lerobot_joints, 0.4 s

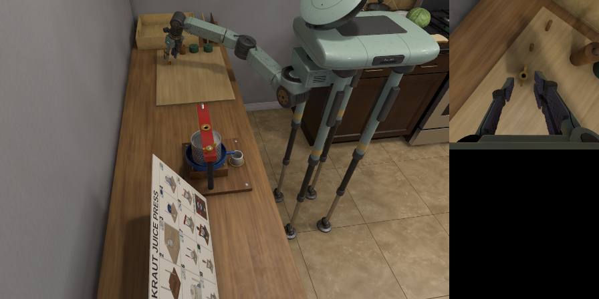R joints 68 102 -81 49 -100 84 33, 767 -536 74, 25 -32 -91, -79 -61 0, 38. Torso joints 612. Base. Camera 709 1066 907, -11 -69 -71, -99 15 1
{"j1.pos": 68.5, "j2.pos": 101.7, "j3.pos": -81.2, "j4.pos": 48.9, "j5.pos": -100.1, "j6.pos": 84.3, "j7.pos": 33.1, "grip.pos": 32, "t1.pos": 611.6, "forward.pos": 0.0, "left.pos": 0.0, "turn_left.pos": 0.0}

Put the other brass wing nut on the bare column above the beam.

{"j1.pos": 67.5, "j2.pos": 99.9, "j3.pos": -82.2, "j4.pos": 47.3, "j5.pos": -101.1, "j6.pos": 82.0, "j7.pos": 33.1, "grip.pos": 32, "t1.pos": 611.6, "forward.pos": 0.0, "left.pos": 0.2, "turn_left.pos": 0.0}
